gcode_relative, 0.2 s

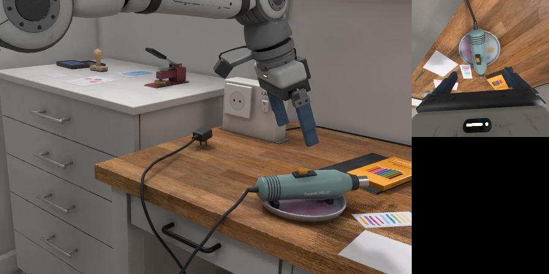R 220 762 149, 21 29 -93, -81 59 0, 110. Camera 596 67 366, -61 74 -30, 76 64 3

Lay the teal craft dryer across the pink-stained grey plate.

M2
